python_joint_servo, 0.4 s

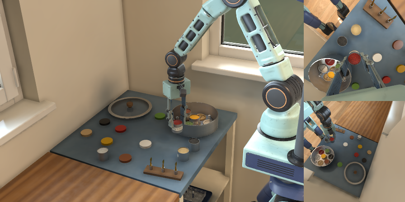R joints 10 26 8 119 -6 35 30, 448 -22 121, 0 1 -100, 48 88 1, 44. Torso joints 381. Base. Camera -254 1245 990, 48 -74 -47, -85 -52 -5
arm.servo_j([0.179, 0.449, 0.142, 2.076, -0.096, 0.619, 0.529])
arm.gripper.move(0.044)
torso.move(0.381)
base.move(0.000, 0.000, 0.000)

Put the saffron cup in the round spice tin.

arm.servo_j([0.403, 0.373, 0.138, 2.127, -0.092, 0.646, 0.275])
arm.gripper.move(0.039)
